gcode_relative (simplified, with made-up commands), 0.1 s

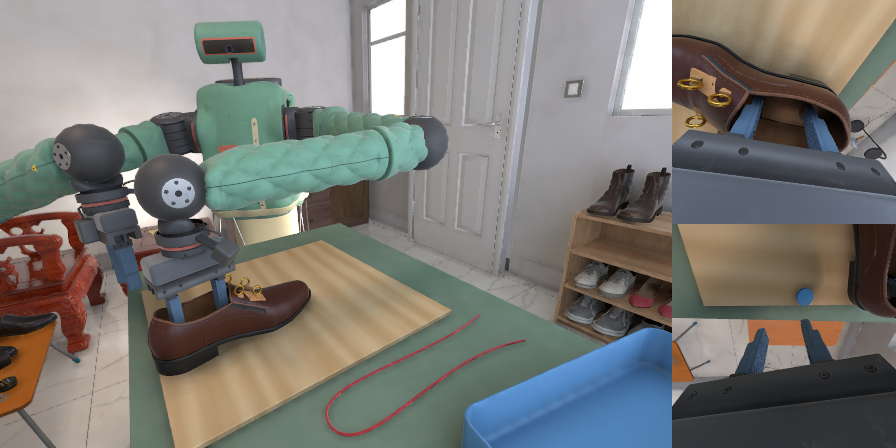R 777 -77 94, 6 6 -100, 70 70 9, 43. L 856 66 51, -1 1 -100, 67 -74 -1, 52. Base. Camera 1297 260 344, -95 3 -32, 5 100 -5

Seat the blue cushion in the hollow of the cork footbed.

T2 G91 G1 X-0.2 Y-0.3 Z8.2
